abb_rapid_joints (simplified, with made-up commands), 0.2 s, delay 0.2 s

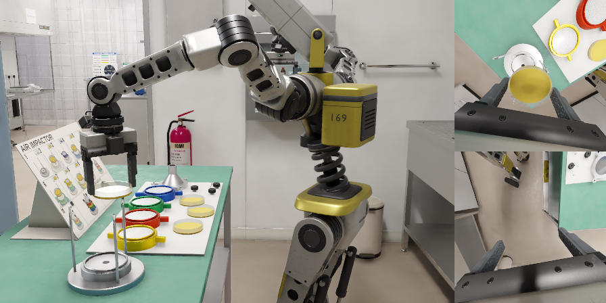R joints 136 71 -100 111 -63 115 -83, 330 -330 372, 0 0 -100, 79 61 0, 110. L joints 18 123 -48 88 -55 69 -49, 250 618 210, -1 -1 -100, -36 -93 1, 84. Torso joints 466. Base. Camera -503 1298 496, 54 -82 -21, -84 -55 -1
T_ROB_R: MoveAbsJ [135.5,70.9,-100.1,110.7,-63.2,115.1,-83.1], v10, fine, tool0;
T_ROB_R: g_MoveTo 110.0;
T_ROB_L: MoveAbsJ [17.9,122.8,-47.9,88.4,-55.3,68.6,-48.7], v10, fine, tool0;
T_ROB_L: g_MoveTo 83.6;
Set_torso [466.4];
Set_base [0.0,0.0,0.0];

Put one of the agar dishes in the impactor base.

T_ROB_L: MoveAbsJ [15.6,118.9,-45.8,81.5,-56.4,70.1,-51.5], v150, fine, tool0;
T_ROB_L: g_MoveTo 81.0;
Set_base [0.2,0.0,0.0];
